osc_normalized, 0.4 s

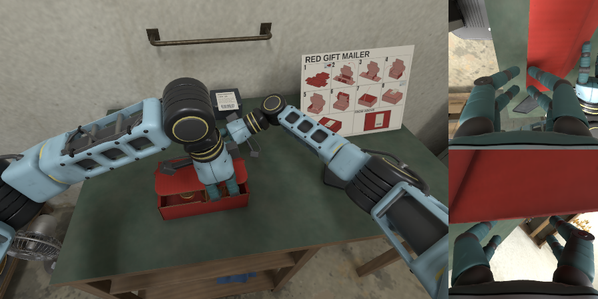R 571 -25 109, -7 86 -50, -67 33 66, 80, tips 19 -48 131, 19 49 131, -19 48 131, -19 -48 131. L 388 -49 196, 8 -24 -97, 100 4 7, 11, tips 18 15 131, 19 -13 131, -19 -14 131, -19 14 131. Base. Camera 133 -11 595, 66 -9 -75, -14 -99 0

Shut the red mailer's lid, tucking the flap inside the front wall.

[-0.007, -0.001, -0.005, 0.003, -0.009, 0.015, -0.43, 0.000, 0.000, 0.000, 0.000, 0.000, 0.000, 0.000, 0.000, 0.000, 0.000, 0.000, 0.000, -0.121, -0.023, -0.226, -0.003, 0.080, 0.003, 0.79, 0.000, 0.000, 0.000, 0.000, -0.011, 0.001, 0.000, 0.000, 0.000, 0.000, 0.000, 0.000, 0.000, 0.000, 0.000]
